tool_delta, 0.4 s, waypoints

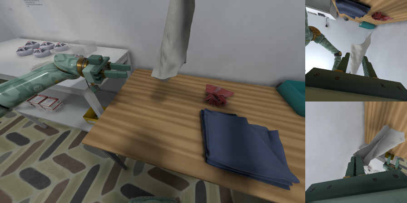R 92 -84 331, -13 61 78, -5 78 -62, 3. L -97 191 327, 100 4 -8, 8 0 100, 38. Base. Head 0 47. Camera 1252, 0 73 68, 100 0 0

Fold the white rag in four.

R500503498498494494502 L500499503501500500500 B500500500
